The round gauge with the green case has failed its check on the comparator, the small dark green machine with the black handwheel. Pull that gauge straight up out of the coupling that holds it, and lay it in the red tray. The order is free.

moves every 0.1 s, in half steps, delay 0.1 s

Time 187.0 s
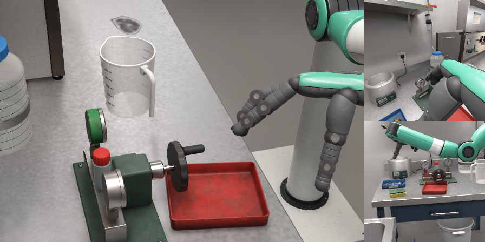C538 R544638417451578461421480558119t521486652i530630654m506630655

hold
R495500503503496503500t500503501i500498501m500499500
R489502509507490504500t500509503i500494502m500497501
R482504516513484506500t500504501i500498501m500498500
R475504521516480509500t500501500m500500499
R472504524519476511500m500501500
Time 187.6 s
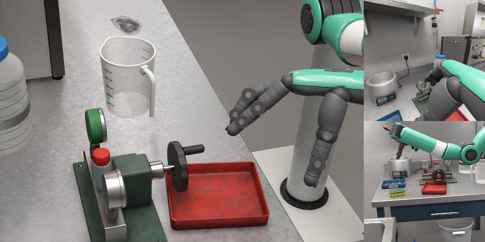C538 R540638420452579462416472547114t521492653i530625655m506628655

R470506527521474512500m500499500
R467508527521474512500t500501500m500499500
R467506527521472512500t500509502i500498501m500496500
R468506528522472514500t500502500i500500499m500498500
R468506528522474514500t500506501i500499500m500498500
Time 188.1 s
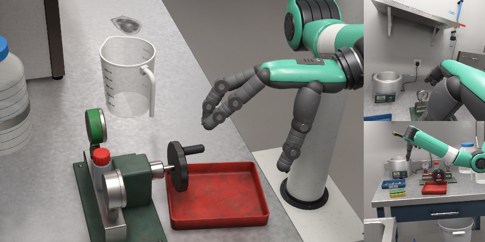C538 R531640427452581467412455516108t521496654i530623655m506626655

R467506527521474512500t500517502i500492502m500494501
R467506527521472512500t500499500i500498500m500499500
R470506527521472512500t500506501i500494501m500497500
R470508527521472512500t500492498i500504498
R468506528521472512500i500500499m500496500
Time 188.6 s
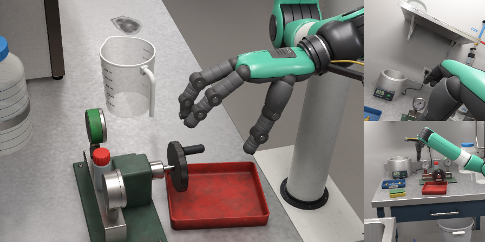C538 R522642435451582471418445482097t521503655i530619656m506622655

R466506529521474512500t500495498
R467506527521474512500m500500499
R468506528522472514500t500512501i500493501m500496500
R468506528522472514500t500502500i500499500m500497500
R470506527522474511500t500506500i500498500
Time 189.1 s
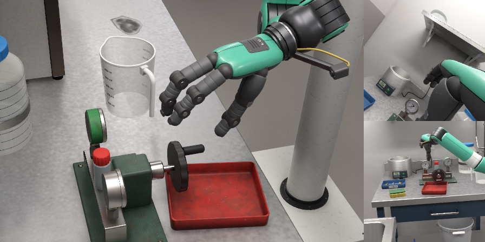C538 R514643442448582475433443453093t521503654i530615656m506618654

R470506527522474511500t500515500i500491500m500494500
R468506528521472512500t500499499i500498499m500497500
R468506528521472512500t500498500i500502500m500499500
R468504528522472511500t500493499i500501499m500499500
R468506528522472511500
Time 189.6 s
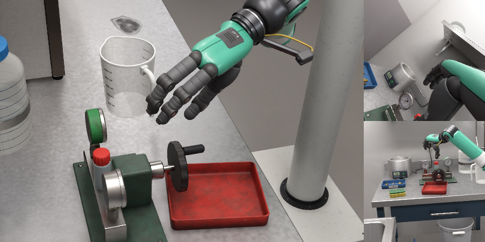C538 R505645451445581479458451424087t521506653i530613655m506613655

R467506527521472512500t500499500i500501500m500499500
R468508528522474514500t500501500i500499500
R468506528524474512500i500499500
R468506528522472511500i500501500
R468504528522472511500t500513500i500494500m500495499
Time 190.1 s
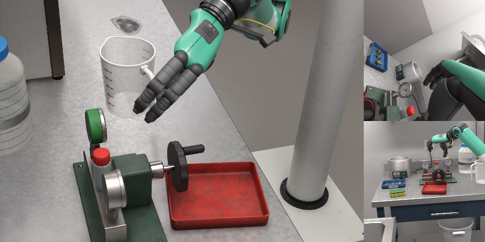C538 R496647459441578480486466407086t521506653i530612655m506612655

R468506528524474512500t500503500i500497500m500497500
R467508527524474512500i500499500m500499500
R467508527522472511500i500499500m500498500
R467506527522472511500m500498500
R470506527521476512500
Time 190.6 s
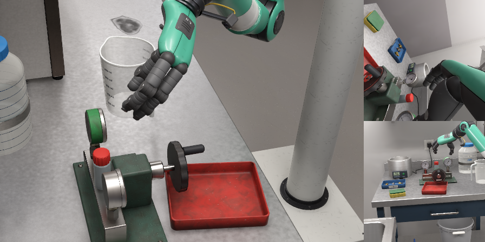C538 R487649465437575480512484402079t521509653i530608655m506609654

R474508522519478511500
R473510519515482507500
R475514518510490503500
R483512511506496502500
R492504504
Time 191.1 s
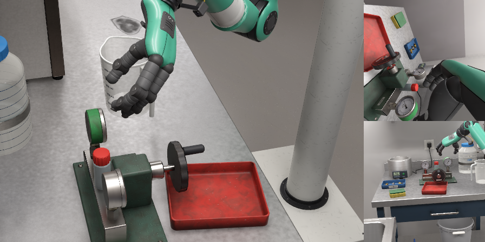C538 R480652471435573480529500404078t521509653i530607655m506608654

R499500502
hold
hold
R496510499
R490526497
R484542494
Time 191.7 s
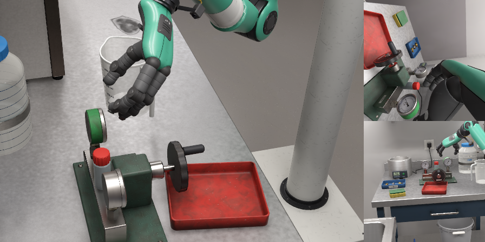C538 R478654471435573480528500404078t521509653i530607655m506608654

R480554493
R477556494
R478550495t500501500
R483540496t500505500i500495500m500495500
R488528495
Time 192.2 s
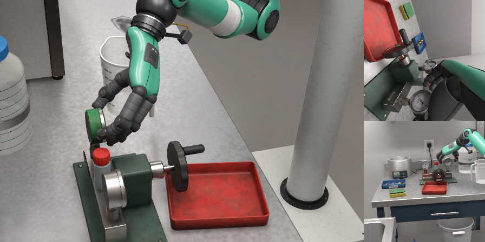C538 R473668469435573481528500404075t521510653i530606655m506606654

R494516498t500505500i500495500m500495500
Rt500504500i500495500m500495500
Rt500504500i500495500m500495500
Rt500504500i500495500m500495500
Rt500504500i500495500m500495500
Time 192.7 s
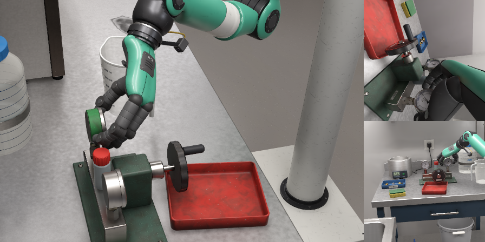C538 R472670469434573480528500404061t522517653i530598655m506599654

Rt500504500i500495500m500501500
Rt500501500i500499500m500499500
Rt501518498i500489499m500494499
Rt502534493i500479496m500487497
Rt504544488i500472493m500484496
hold
R500496500t504544487i499471492m500482496
R500492500
R500488500
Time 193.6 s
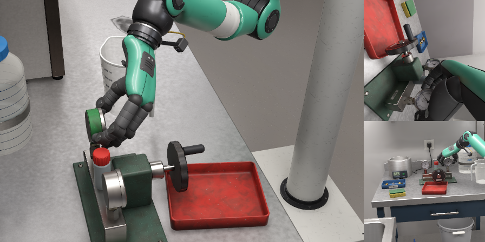C538 R472670469434573481528500404054t522521653i530594655m506597654

R500482500
R500476500
R500470500
R500464500497500500500
R503480500
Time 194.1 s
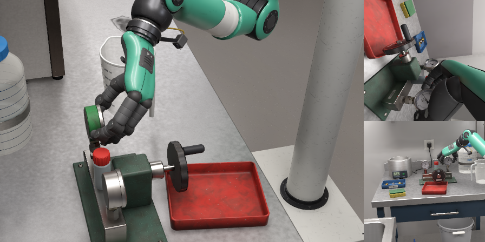C538 R472667469434573480529500404054t523521653i530593654m505597655

R500480500
R502478501
R500480500
R500482500
R500490500
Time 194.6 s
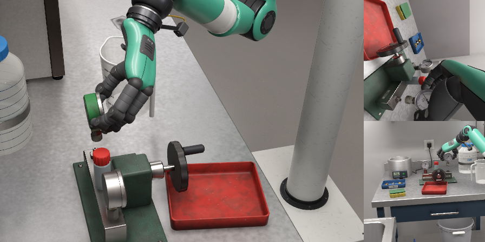C538 R472661469435573480529500404053t523521653i530593654m505597655

R500496500
R500498500
hold
hold
R505498504497504497500
R511496509494508492500
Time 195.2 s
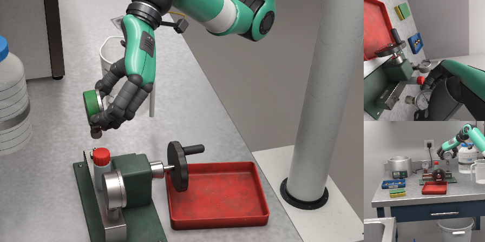C538 R472660469435574480528499404053t523521653i530593654m505597655

R518496513492512488500
R521500515490516484500
R526502519488520480500
R528504523485522477500
R530506523485522477500
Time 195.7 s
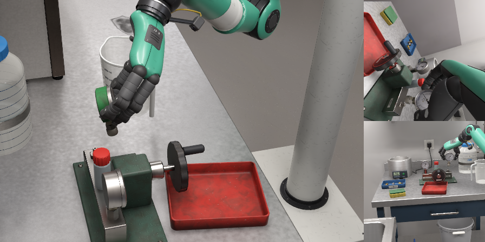C538 R479661474446582482510485402053t523521653i530593654m505597655

R530508523485522477500
R532508521485524477500
R532506521485524477500
R532508521485522477500
R533510520485522477500
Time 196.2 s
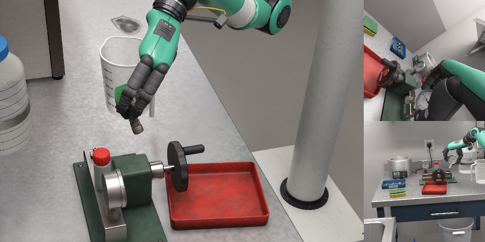C538 R488663480461590480484471406053t523521653i530593654m505597655

R533510517485522477500t501544487
R533510517485522477500
R533512517485522477500
R534512515485524477500
R535512511485524477500
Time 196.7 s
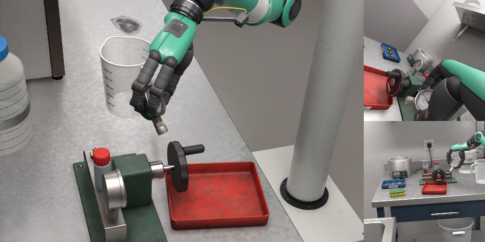C538 R497667484475593474460465415054t522521653i530593654m505597655

R534514510485522477500
R535516506485522477500
R536516504485522477500
R537516500484522476500
R535516496484522476500
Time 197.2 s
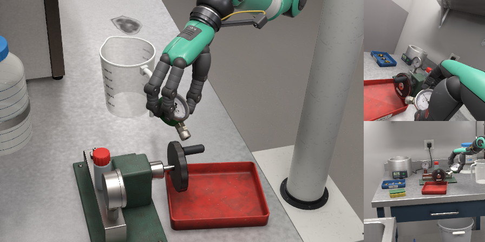C538 R509671486491592463432467434054t522521653i530593654m505597655

R532518490487522476500
R530518486487522476500
R530518483485524477500
R527518481485524477500
R525518477484522476500
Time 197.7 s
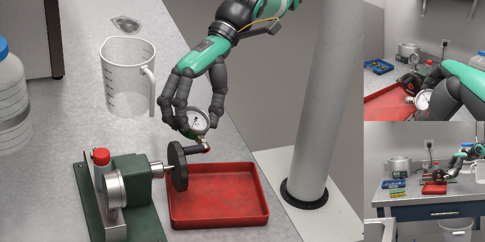C538 R518677481502587451414477455054t522521653i530593654m505597655

R522518474484522476500
R520516473485522477500
R517516470485522477500
R514516470485522477500
R512516473488520480500t504544487i499472493
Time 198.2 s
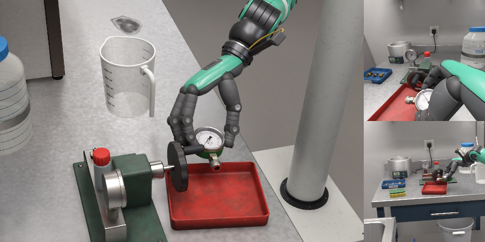C538 R523681472508577437403492478053t522521653i530593654m505597655

R509516476492514485500
R506516477493510489500
R506512484
R502504494
R500498500500500500500
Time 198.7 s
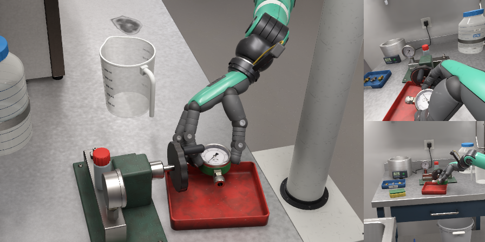C538 R525685467509573433401500486053t522521653i530593654m505597655

hold
R500498500
R501502496
R502510488
R501518483
R504522480
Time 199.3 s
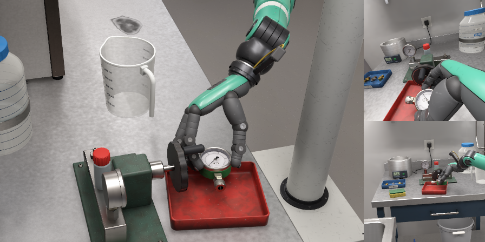C538 R525687465509573433401500486053t522521653i530593654m504597655

R505524481
R503528481
R500524487
R498520490
R498516493
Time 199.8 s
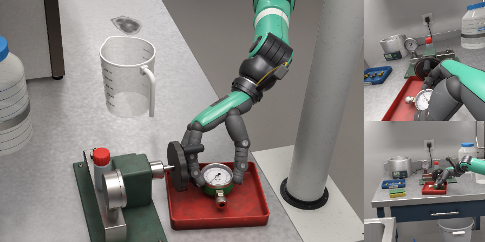C538 R526693461508573433401499487053t522521653i530593654m504596655

R498512496
R497508497
hold
hold
Rt501532493i500480496m502488497
Rt500510499i500494499m501496499
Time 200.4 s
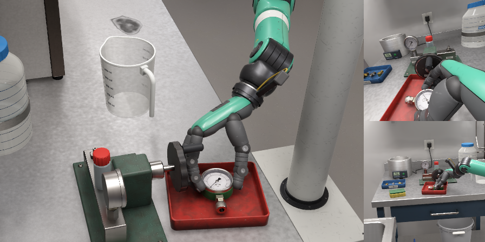C538 R527695461508573432401499487054t522520653i530593654m505596655

Rt500499500i500501500m500501500
Ri499502500
Rt500500499i500503500m500503500
Rt500500499i500503500m500504500
Rt500495500i500506500m500509500
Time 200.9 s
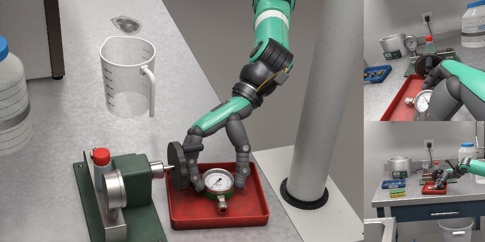C538 R527695461508573432401499488059t522516653i530595654m505596655

Rt500491500i500510500m501516499
Ri500508500m501518499
R494498500t499498500m501519499
R492488504m501519499
R489476509t500502500m502519498
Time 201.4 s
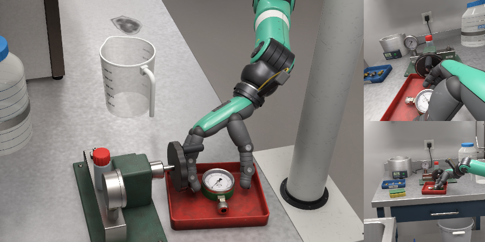C538 R527694461508573432401499488075t521509653i530605654m505603655

R488462521m502518498
R484450531t500501500m502517498
R485440540m502516498
R487436544
R489434538500496500500m501508499
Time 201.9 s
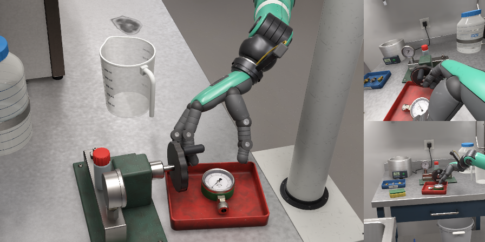C538 R525681470509573432401500487079t522510653i530605654m507615654

R491436529m500506499
R496448520m499491501
R498458514m499486501
R499476507m499487501
hold
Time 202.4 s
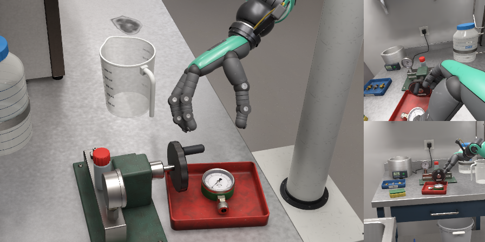C538 R524668475509573432401500486076t521510653i530605654m506608654

R500500500
hold
hold
hold
hold
